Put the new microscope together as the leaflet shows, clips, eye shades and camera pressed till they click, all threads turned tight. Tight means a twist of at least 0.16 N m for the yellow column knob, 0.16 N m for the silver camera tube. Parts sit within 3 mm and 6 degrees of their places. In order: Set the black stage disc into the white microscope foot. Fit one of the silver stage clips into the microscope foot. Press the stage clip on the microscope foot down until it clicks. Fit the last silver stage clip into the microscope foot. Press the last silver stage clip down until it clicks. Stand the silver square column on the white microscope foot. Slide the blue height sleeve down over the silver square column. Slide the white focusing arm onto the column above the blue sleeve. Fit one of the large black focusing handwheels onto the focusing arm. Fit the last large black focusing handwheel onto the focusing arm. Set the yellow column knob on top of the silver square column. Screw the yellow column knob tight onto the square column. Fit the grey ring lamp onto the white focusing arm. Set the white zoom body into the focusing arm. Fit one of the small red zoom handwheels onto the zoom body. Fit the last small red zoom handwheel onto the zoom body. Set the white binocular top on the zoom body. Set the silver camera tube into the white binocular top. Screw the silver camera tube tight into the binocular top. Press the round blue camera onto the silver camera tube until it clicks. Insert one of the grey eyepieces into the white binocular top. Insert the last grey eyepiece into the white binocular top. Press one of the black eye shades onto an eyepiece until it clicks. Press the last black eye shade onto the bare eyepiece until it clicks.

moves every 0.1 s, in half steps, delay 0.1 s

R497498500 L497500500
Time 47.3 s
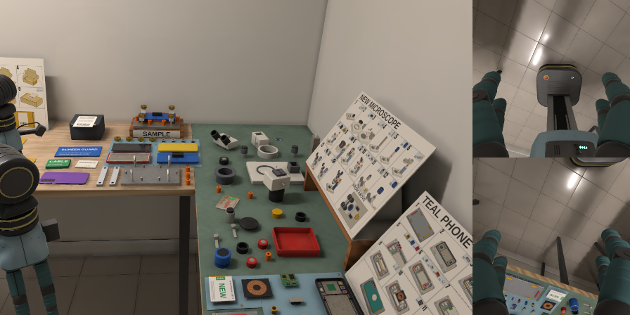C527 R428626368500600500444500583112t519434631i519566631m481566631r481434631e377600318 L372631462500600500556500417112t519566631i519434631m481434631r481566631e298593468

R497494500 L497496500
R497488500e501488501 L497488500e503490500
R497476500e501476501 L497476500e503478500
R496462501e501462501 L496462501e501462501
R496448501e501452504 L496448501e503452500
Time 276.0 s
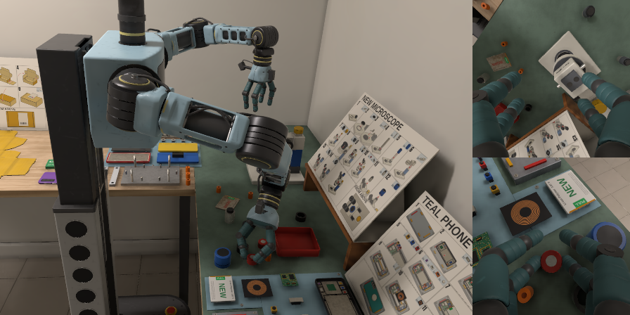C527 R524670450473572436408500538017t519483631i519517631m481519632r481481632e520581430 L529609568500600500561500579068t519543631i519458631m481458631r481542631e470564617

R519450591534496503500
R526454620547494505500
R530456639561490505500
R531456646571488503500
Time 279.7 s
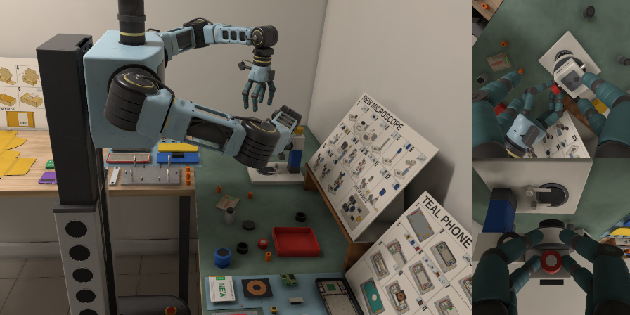C527 R544642557495571571401504489017t519483631i519517631m481519632r481481632e518590448 L529609569501600500561500579068t519543631i519458631m481458631r481542631e470564617

R497498508
R497498508
R497498508
R496498510
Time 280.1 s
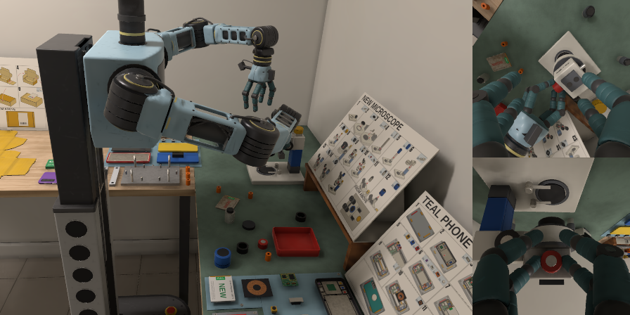C527 R544641559495571571401504489017t519483631i519517631m481519632r481481632e518590450 L529609569501600500561500579068t519543631i519458631m481458631r481542631e470564617

R496498510
R497500508
hold
R497498497
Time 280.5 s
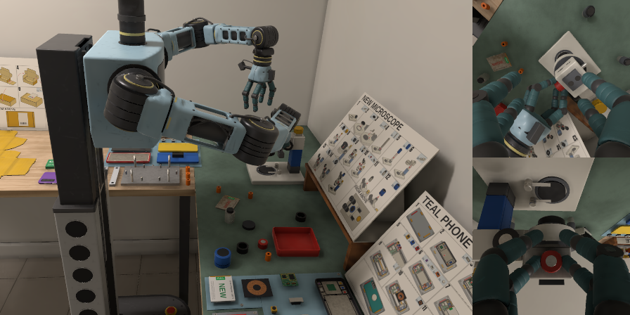C527 R544641560495571571401504489017t519483631i519517631m481519632r481481632e518590451 L529609568500600500561500579068t519543631i519458631m481458631r481542631e470564617

hold
hold
hold
hold
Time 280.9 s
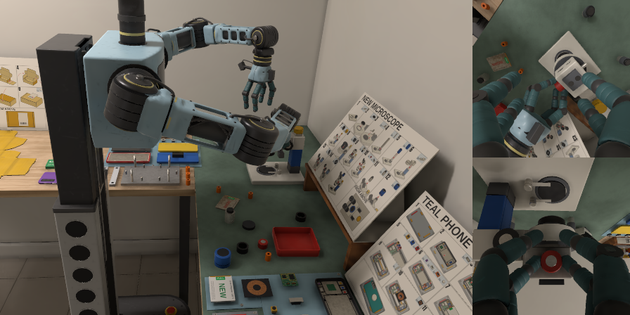C527 R544641560495571571401504489017t519483631i519517631m481519632r481481632e518590451 L529609569500600500561500579068t519543631i519458631m481458631r481542631e470564617

hold
R499500499m500499499r500502499
Rm500499500r500501500
Rt500498500i500502500m500502500r500498500
Rt500496500i500504500m500503500r500497500
Rt500492500i500508500m500508499r500492499
Rt500491500i500509500m500509499r500492499
Rm500509499r500495499
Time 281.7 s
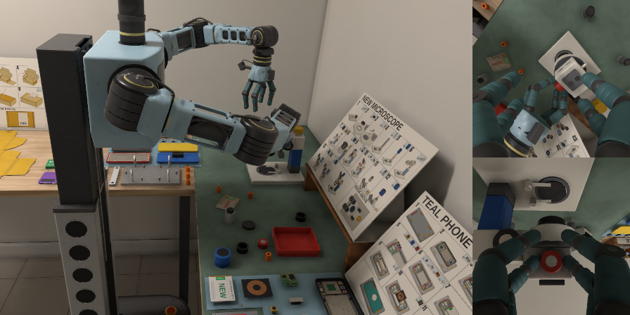C527 R544641560495571571401504489024t519480631i519520631m481522632r481477632e518590451 L529609569501600500561500579068t519543631i519458631m481458631r481542631e470564617

Rm500506499
R497498497m500502499
Rm500498500r500501500
Rm500497500
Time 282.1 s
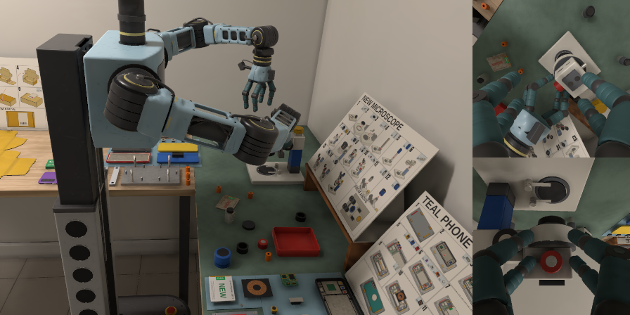C527 R544641560495571571401504489038t519473631i519527631m481530631r481472631e518590451 L529609569501600500561500579068t519543631i519458631m481458631r481542631e470564617

hold
Rm500498500
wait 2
R497482480 Lt500490501i500509500m500509500r500491500
R499464462 Lt500488501i500512500m500512500r500488500
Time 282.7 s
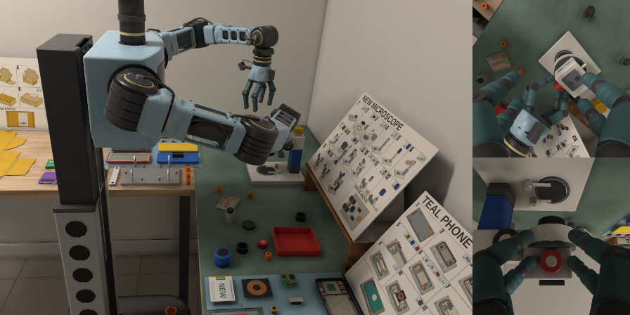C527 R544641560495571571401504489038t519473631i519527631m481527631r481473631e518590451 L529609569501600500561500579068t519542631i519458631m481458631r481542631e470564617

R499454439499496496500 Lt500489500
R501454421496492493500 L499500493501502499500t500494499i500510499m500510499r500490499
R498464392487482484500 L500512477503514494500t500498500i500503500m500503500r500497500
R497474368480474477500 L500528458504528490500t500493499i500510498m500510498r500490498
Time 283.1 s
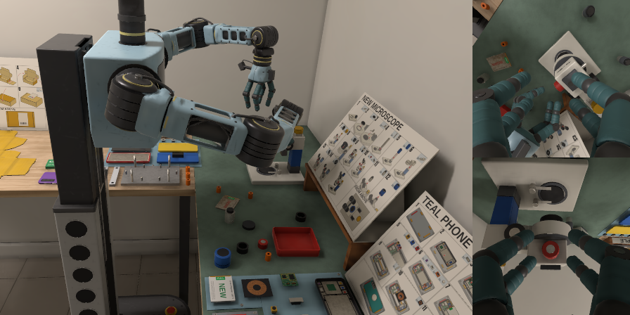C527 R544635551496572570401506488038t519473631i519527631m481527631r481473631e520587443 L529609568501600500561499579044t519530631i519470631m481470631r481530631e470564617

R496480347473462470500 L502544436510548485500t500500501i500499500m500499500r500501500
R494482334468454464500 L502554422514564480500t500501500
R493484330464446463500 L504556418519576476500r500504501
R493484330459440461500 L502556419521580476500
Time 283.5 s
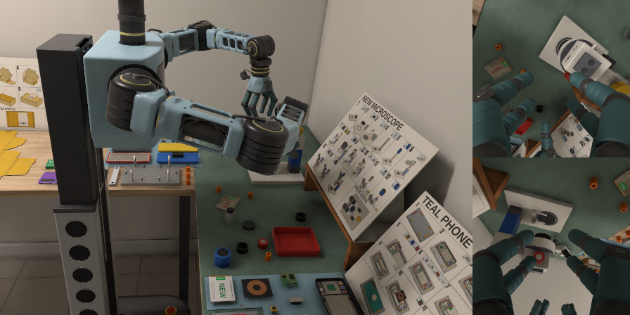C527 R544632527497581558408520467038t519473631i519527631m481527631r481473631e520581425 L530616559509599505579490560041t519529631i519472631m481472631r481529631e474566615

R493484330456434464500 L501552424526582478500
R493484330454430467500 L501550426528582478500e550506459
R493484330454426473500 L502548431533582479500
R493484330455426477500 L502548431534582480500
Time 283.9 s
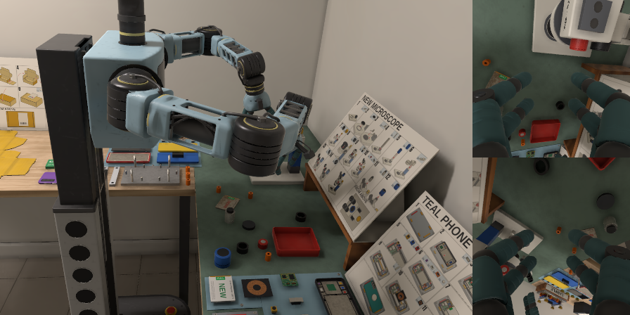C527 R544630500498593538431526433038t519473631i519527631m481527631r481473631e515574410 L531625547525596511595473517044t519530631i519470631m481470631r481530631e482568610

R493484330455428483500e460466436 L502546434538580482500
R494484332458434485500e455470437 L501546435541578482500
R494486340462442490500e451474439 L501546435545576483500
R494488351468450495500 L502548434548576486500
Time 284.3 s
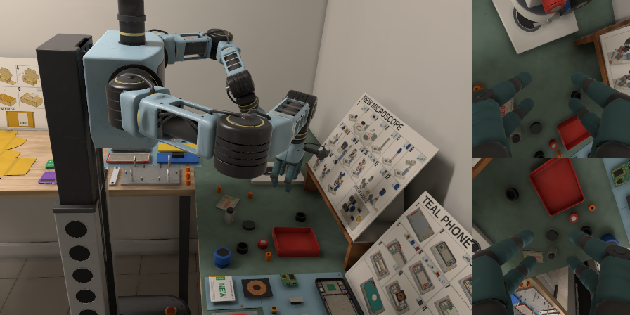C527 R544628472499599515464514408038t519473631i519527631m481527631r481473631e509569398 L532633537540590517589466469044t519530631i519470631m481470631r481530631e491569602

R494490374475462497500 L502550431551574486500
R495492398480472500500 L502554428552572488500
R495494435 L503558424555568488500
L503560421557564489500
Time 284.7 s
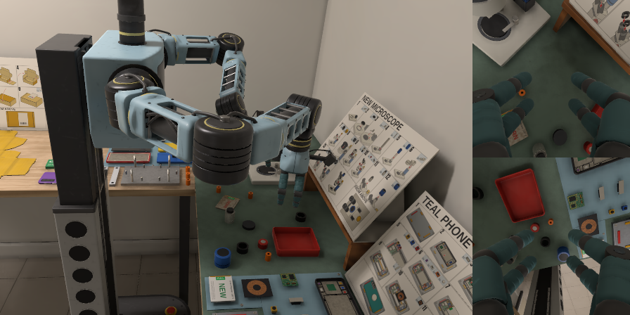C527 R543627452500600502484502401038t519473631i519527631m481527631r481473631e500567389 L534641526554581522565476428044t519530631i519470631m481470631r481530631e500570588

L503556424551554492500
L502548434541542493500
L500532455
R499498501 L499516476513512499500
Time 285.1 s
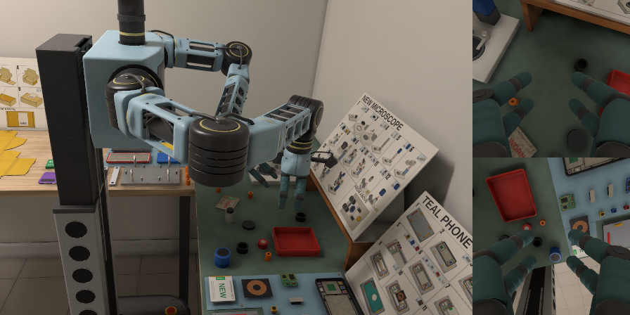C527 R543626449499600500486500401038t519473631i519527631m481527631r481473631e499567388 L535650514564572526541497409044t519530631i519470631m481470631r481530631e506574568

L499506493
hold
hold
hold
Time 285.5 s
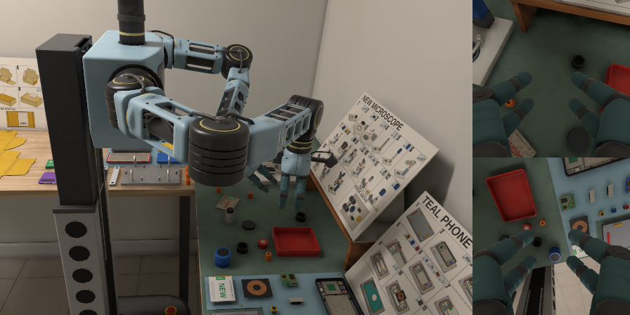C527 R544626449499600500486500401038t519473631i519527631m481527631r481473631e499567388 L535651512565571527538500407044t519530631i519470631m481470631r481530631e507575563

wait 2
R496498504 L497500506
L499500507
R497498506500498500500
hold
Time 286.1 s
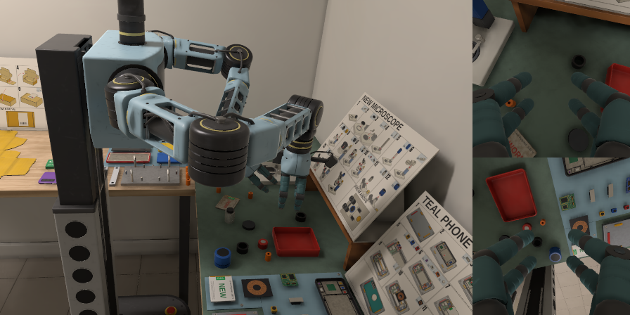C527 R543626450499600500486500401038t519473631i519527631m481527631r481473631e499567388 L535651512565571527538500407044t519530631i519470631m481470631r481530631e507575564

hold
hold
B499498500
B493488500
B485474500
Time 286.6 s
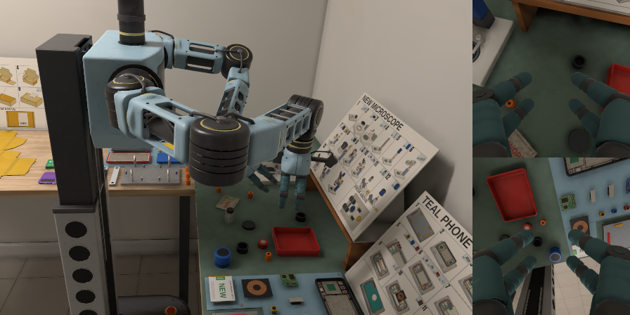C527 R543626450499600500487500401038t519473631i519527631m481527631r481473631e499567388 L535651512565571527538500407044t519530631i519470631m481470631r481530631e507575564

B479462501
B476457501
B476457501
B479464500
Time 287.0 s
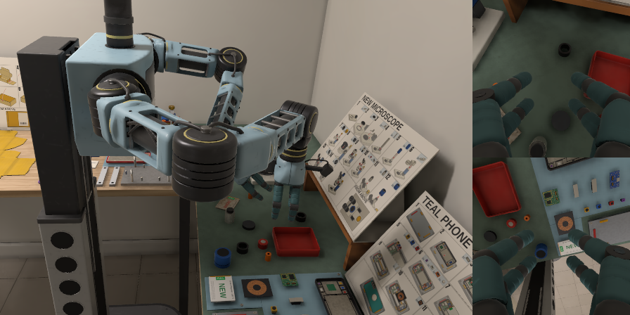C527 R537626435499600500487500401038t519473631i519527631m481527631r481473631e493567373 L529651498565571527538500408044t519530631i519470631m481470631r481530631e501575549

B487477500
hold
hold
hold
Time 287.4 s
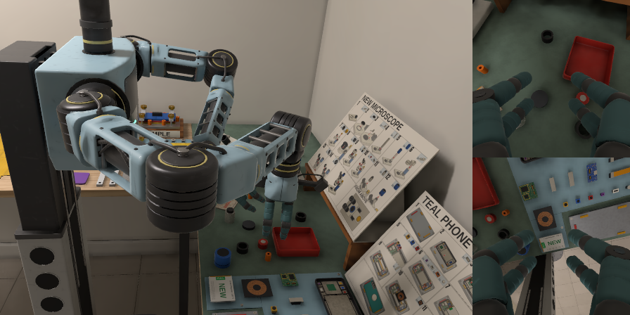C527 R532626423499600501487501401038t519473631i519527631m481527631r481473631e489567363 L524651486565571527538501408044t519530631i519470631m481470631r481530631e496575539

hold
hold
hold
R497498500
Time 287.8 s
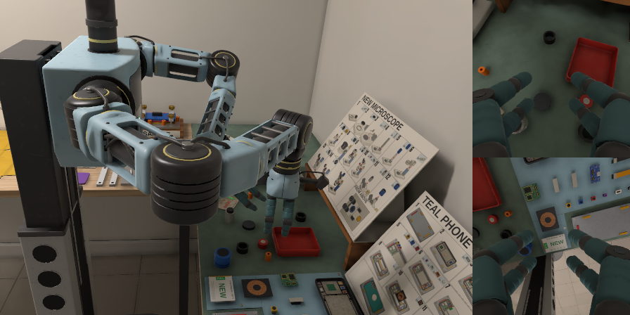C527 R533626424499600500487500401038t519473631i519527631m481527631r481473631e488567362 L524651487565571527538500408044t519530631i519470631m481470631r481530631e496575538

hold
hold
hold
hold
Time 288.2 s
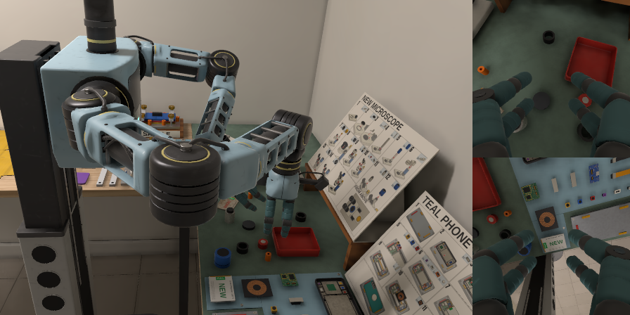C527 R533626424499600500487500401038t519473631i519527631m481527631r481473631e489567362 L525651487565571527538500408044t519530631i519470631m481470631r481530631e496575538

L496508482
L496520462
L495532438
L492542421
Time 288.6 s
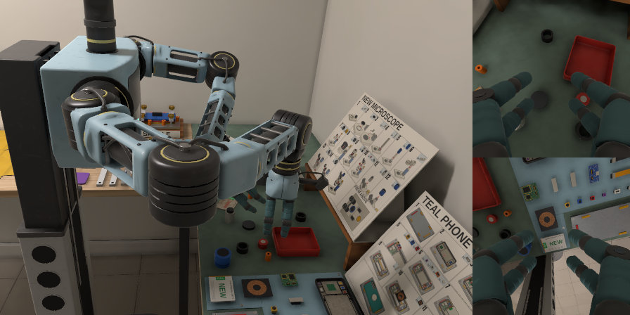C527 R533626424499600500487500401038t519473631i519527631m481527631r481473631e489567362 L525652485565571527538500408044t519530631i519470631m481470631r481530631e496576536

L492544415
L495546418
L505544442
L514540469
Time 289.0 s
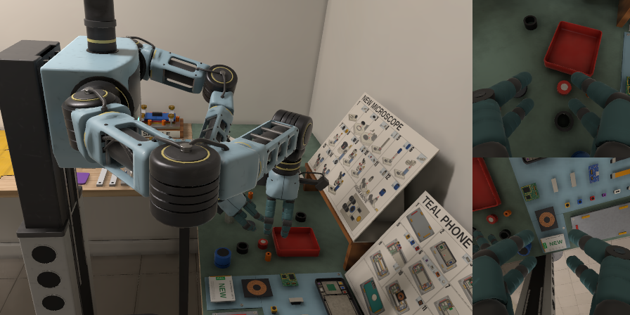C527 R533626424499600500487500401038t519473631i519527631m481527631r481473631e489567362 L524659472565571528539501408044t519530631i519470631m481470631r481530631e495583523

L514528492
L508516500
hold
hold
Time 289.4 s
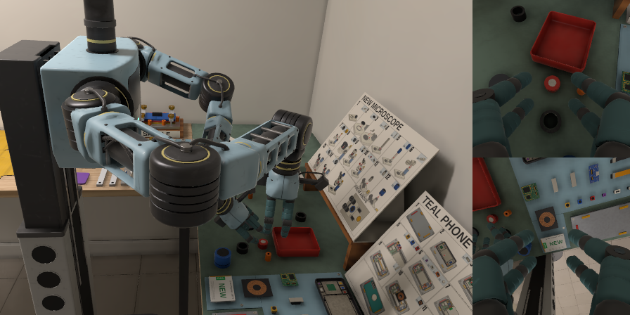C527 R533626424499600500487500401038t519473631i519527631m481527631r481473631e489567362 L526665468565571528538501408044t519530631i519470631m481470631r481530631e493587519

hold
L511514506499500499500
L525528512
L535538516
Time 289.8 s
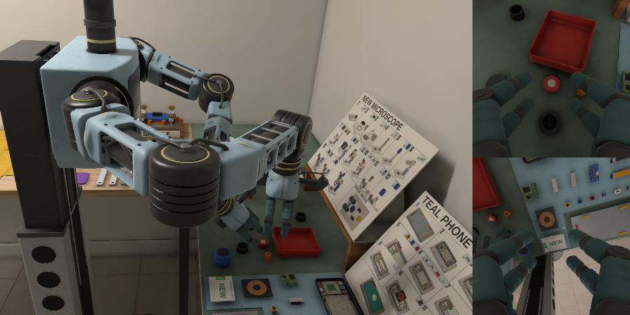C527 R533626424499600500487500401038t519473631i519527631m481527631r481473631e489567362 L527666468565571527538500408044t519530631i519470631m481470631r481530631e493587519

L535538516
L530532513
L525526512
L518520510
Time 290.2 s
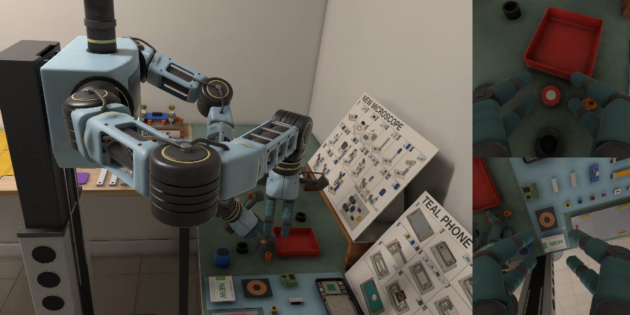C527 R533626424499600500487500401038t519473631i519527631m481527631r481473631e489567362 L533672470565571527539500408044t519530631i519470631m481470631r481530631e492590519

L513516507
hold
L503504503
L500500503
